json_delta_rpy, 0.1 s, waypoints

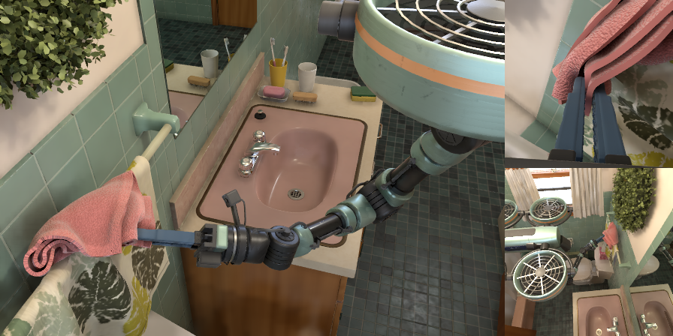R 539 281 1211, 87 40 30, 43 -30 -85, 7. Camera 218 701 1781, 22 -72 -65, -96 -29 -1

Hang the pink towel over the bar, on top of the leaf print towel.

{"arm": {"position": {"x": -1.5, "y": 3.4, "z": 18.4}, "rotation": {"roll": 1.5, "pitch": 8.4, "yaw": -1.9}, "grip": 0.00}}
